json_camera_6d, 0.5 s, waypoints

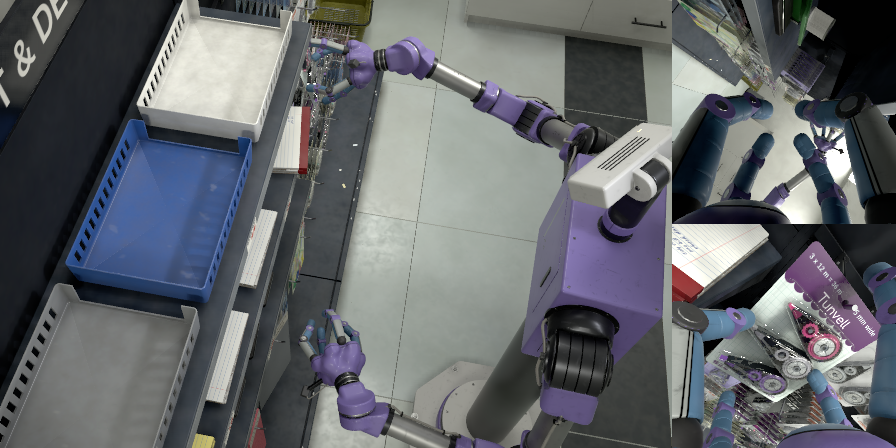R -62 -425 1963, -95 11 29, 7 -84 54, 94, tips 0 -56 179, 115 0 177, -1 57 179, -115 0 177. L -30 257 1789, -30 -62 73, -93 3 -36, 42, tips 0 31 179, 31 0 179, 0 -30 178, -31 0 179. Camera 1797, 3 -54 -84
{"right": {"position": [-0.062, -0.425, 1.963], "rotation": [-0.301, -0.535, -0.789, 0.072, -0.838, 0.541], "gripper": 0.094, "thumb": [0.000, -0.056, 0.179], "index": [0.115, 0.000, 0.177], "middle": [-0.001, 0.057, 0.179], "ring": [-0.115, 0.000, 0.177]}, "left": {"position": [-0.030, 0.257, 1.789], "rotation": [-0.200, 0.786, 0.585, -0.934, 0.029, -0.357], "gripper": 0.042, "thumb": [0.000, 0.031, 0.179], "index": [0.031, 0.000, 0.179], "middle": [0.000, -0.030, 0.178], "ring": [-0.031, 0.000, 0.179]}}

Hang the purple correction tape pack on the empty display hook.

{"right": {"position": [-0.090, -0.424, 1.971], "rotation": [-0.076, -0.548, -0.833, 0.058, -0.836, 0.545], "gripper": 0.079, "thumb": [0.000, -0.032, 0.171], "index": [0.115, 0.000, 0.177], "middle": [0.001, 0.022, 0.168], "ring": [-0.116, 0.000, 0.177]}, "left": {"position": [-0.031, 0.257, 1.789], "rotation": [-0.199, 0.786, 0.585, -0.934, 0.029, -0.357], "gripper": 0.042, "thumb": [0.000, 0.030, 0.179], "index": [0.031, 0.001, 0.179], "middle": [0.001, -0.031, 0.178], "ring": [-0.031, 0.000, 0.179]}}
